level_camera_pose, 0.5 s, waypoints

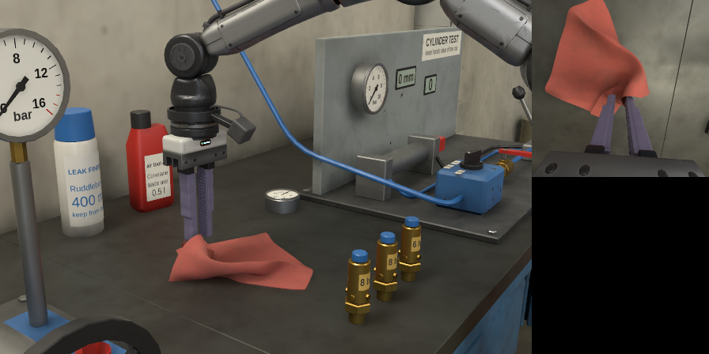R -94 304 776, 0 100 0, -67 0 -75, 16. Camera 361, 0 28 96, 100 0 0
R477576444500600500433500425016

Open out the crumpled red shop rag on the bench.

R487565438500600500441500419009
